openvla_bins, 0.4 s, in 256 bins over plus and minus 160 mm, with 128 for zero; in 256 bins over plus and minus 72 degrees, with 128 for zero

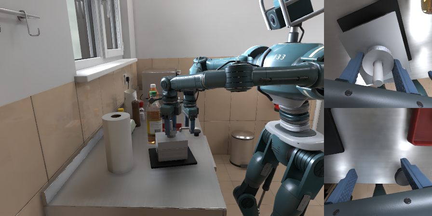R 146 106 1134, 3 96 29, -19 -28 94, 82. L 39 97 951, 3 96 28, 45 -26 85, 53. Base. Camera 1346, -3 -96 -28

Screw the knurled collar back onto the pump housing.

128 128 128 128 128 128 190 128 128 128 128 124 127 149 128 128 128
